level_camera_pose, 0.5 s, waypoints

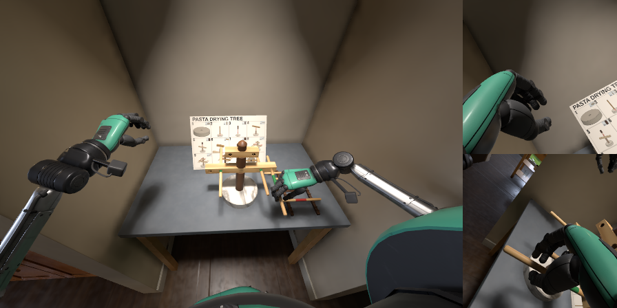R 183 484 308, -25 97 3, -97 -25 -4, 19, tips 15 30 124, 24 64 125, 7 64 125, -10 40 66, -21 39 59. L -265 270 400, 20 63 75, -3 77 -63, 20, tips 15 -30 125, 21 -64 125, 4 -64 125, -12 -65 122, -28 -67 109. Base. Head -15 40. Camera 671, 0 67 74, 100 -1 0
R546621327475597503403475496019t500500500i500500500m500500500r500500500l500500500 L434567350520563575497577437020t500500500i500500500m500500500r500500500l500500500 B500500500 E500500

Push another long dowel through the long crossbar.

R546622327475597504403475496010t500504500i500496500m500496500l500500499 Lt500501500i500499500
